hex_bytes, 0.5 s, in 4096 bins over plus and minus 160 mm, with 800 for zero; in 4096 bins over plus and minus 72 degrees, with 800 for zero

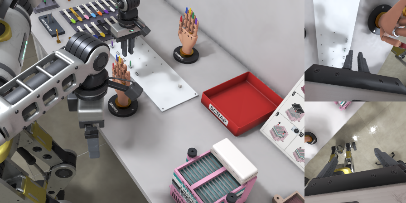R -89 601 487, 0 100 0, 10 0 -99, 110. L -42 819 1035, 0 100 -1, -84 0 -55, 16. Base. Camera 1758, 4 72 69, 100 -6 0

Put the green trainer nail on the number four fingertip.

8008008008008008000005D1622B13800800800DB4800800800
